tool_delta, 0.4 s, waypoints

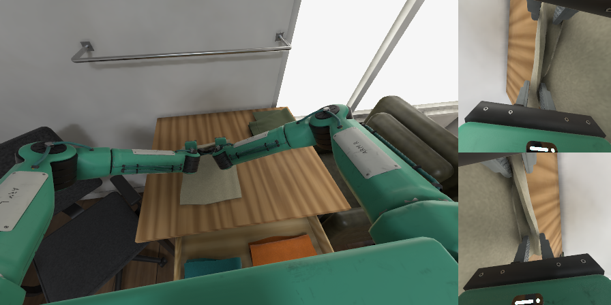R -47 640 606, -13 53 83, -8 -85 53, 22. L -171 642 585, -11 55 83, 8 84 -54, 22. Base. Head -9 49. Camera 1475, 0 75 66, 100 0 0

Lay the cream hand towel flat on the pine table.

R498493480501500500506 L502507480500499500506 B500501500 E500500
